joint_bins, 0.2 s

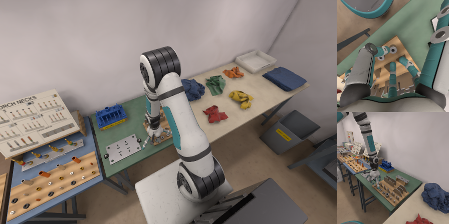R joints -1 41 127 0 13 1, 447 7 865, 0 0 -100, 100 1 0, 34, tips 0 -25 147, 113 -36 129, 14 20 147, -14 20 147, -113 -36 129. Torso joints 793. Base. Camera 9 151 1733, 54 -30 -79, -48 -88 0

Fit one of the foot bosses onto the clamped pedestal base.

128 134 126 128 124 128 55 128 128 128 128 128 128 128 128 128 128 128 128 128 128 128 128 128 128 128
